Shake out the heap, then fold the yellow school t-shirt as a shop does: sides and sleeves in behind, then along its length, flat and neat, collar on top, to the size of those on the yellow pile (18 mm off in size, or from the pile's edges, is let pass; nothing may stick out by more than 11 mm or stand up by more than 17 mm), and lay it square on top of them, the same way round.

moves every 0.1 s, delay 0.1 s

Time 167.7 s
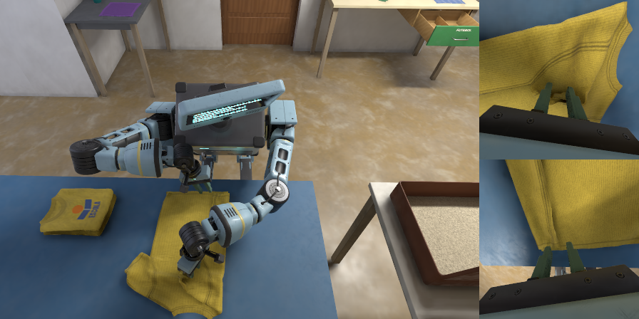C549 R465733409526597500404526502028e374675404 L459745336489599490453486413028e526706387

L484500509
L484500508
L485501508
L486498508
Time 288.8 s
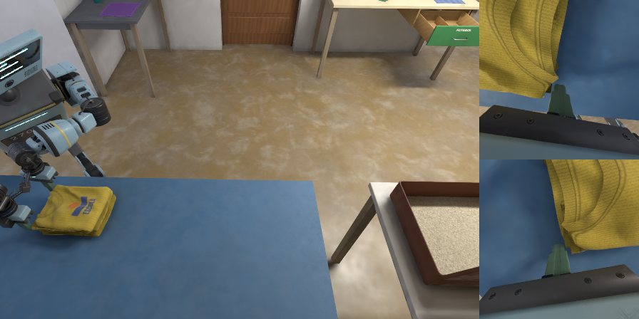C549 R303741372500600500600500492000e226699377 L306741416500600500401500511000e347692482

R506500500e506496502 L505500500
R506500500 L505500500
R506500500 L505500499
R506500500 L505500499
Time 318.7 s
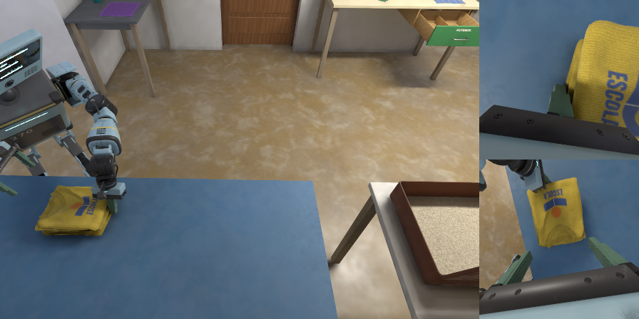C549 R314693393529596499499499400110e230674383 L374746393498593464400500504000e352692486

L515492501
L515476505
L511460510
L508451515
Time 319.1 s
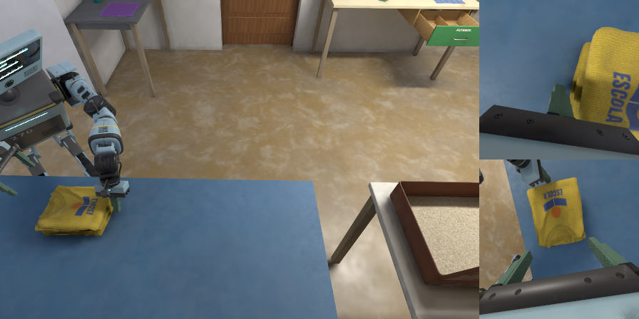C549 R315693393529596499499499400110e230674383 L378741394498593464400500504000e350691485

L505454516
L503472510e503483510
Le499492503
hold
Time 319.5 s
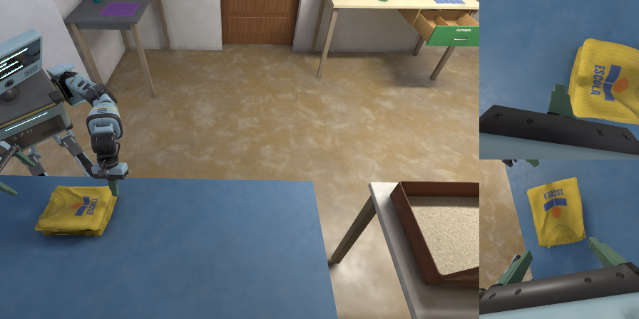C549 R314693393529596499499499400110e230674383 L381724399498593464400500504000e353681491

hold
L499487513499502499540
L498475525498504498540
L498468531497505497540
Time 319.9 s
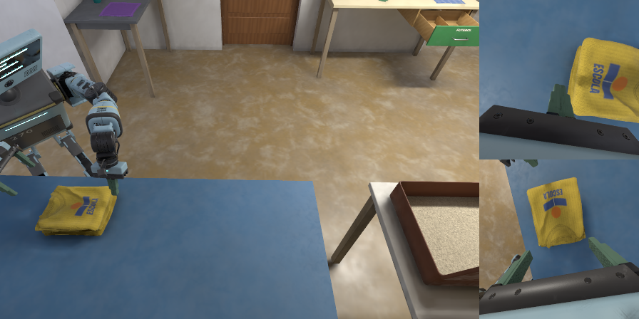C549 R314693393529596499499499400110e230674383 L380722401498593464400500505006e355679494

R500500501 L497470530498506498540
L498471529498506498540e511482535
L498472529498505498540e508482534
L497471530498505499540e508488532
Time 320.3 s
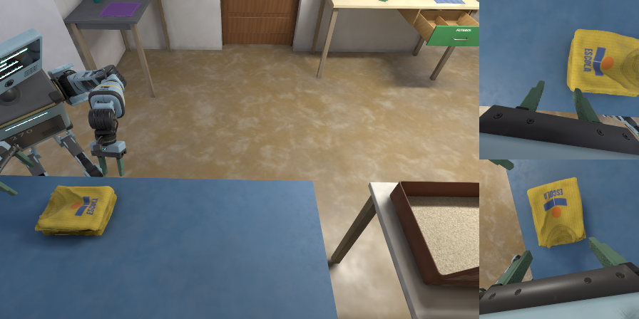C549 R314693393529596499499499400110e230674383 L379708415499592460401505513064e362670511

L497472528498505499532e509496528
L499484516499503499500e506501516
L500495505
hold
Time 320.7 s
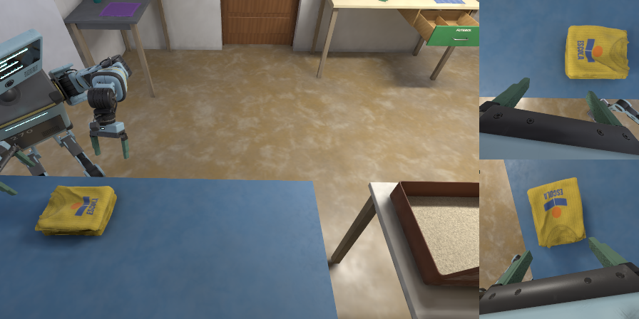C549 R314693393529596499499499400110e230674383 L378698426499590457402508519110e366667523

hold
hold
hold
hold
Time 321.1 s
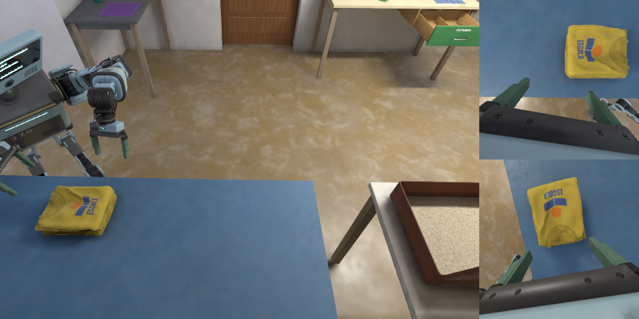C549 R314693393529596499499499400110e230674383 L378698426498591458402507520110e366667523

hold
hold
hold
hold
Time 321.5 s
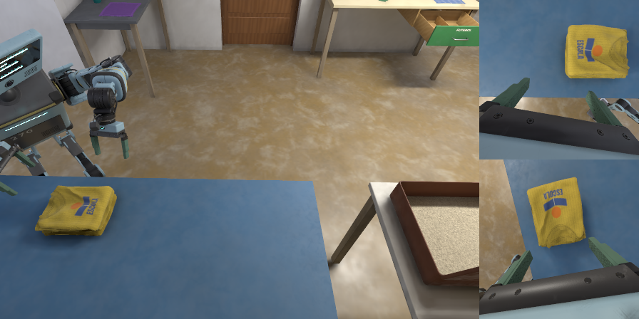C549 R314693393529596499499499400110e230674383 L378698426498591458402507520110e366667523

hold
hold
hold
hold
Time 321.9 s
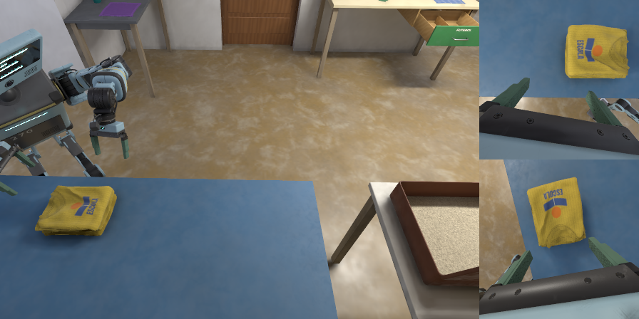C549 R314693393529596499499499400110e230674383 L378698426498591458402507520110e366667523

done
